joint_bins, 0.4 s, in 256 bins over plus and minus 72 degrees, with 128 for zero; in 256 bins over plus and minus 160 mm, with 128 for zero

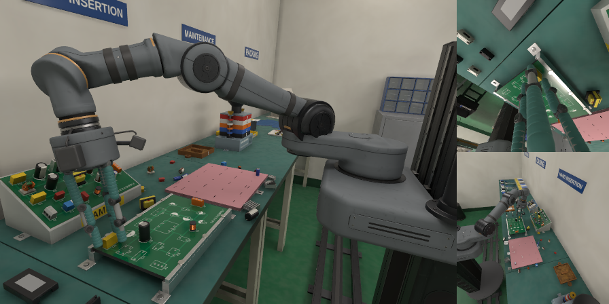R joints -4 -39 61 43 -23 104 -80, 511 356 54, -24 0 -97, 97 -2 -24, 36. Torso joints 662. Base. Camera 152 669 353, 36 -89 -28, -92 -39 5

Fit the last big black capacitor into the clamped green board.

126 130 123 129 125 134 126 72 128 128 128 128
